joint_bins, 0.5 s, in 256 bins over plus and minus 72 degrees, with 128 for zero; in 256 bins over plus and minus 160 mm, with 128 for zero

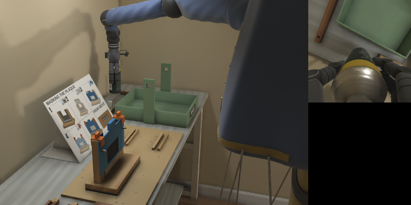R joints 91 39 -123 32 -72 28 -28, 933 -713 172, -1 2 -100, -44 90 2, 57, tips 0 -42 176, 15 38 178, -15 36 178. Torso joints 854. Camera 1 1133 843, 32 -87 -37, -94 -35 1

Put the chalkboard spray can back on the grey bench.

116 118 120 110 136 141 136 70 128 128 128 128 128 128 128 128 128 127
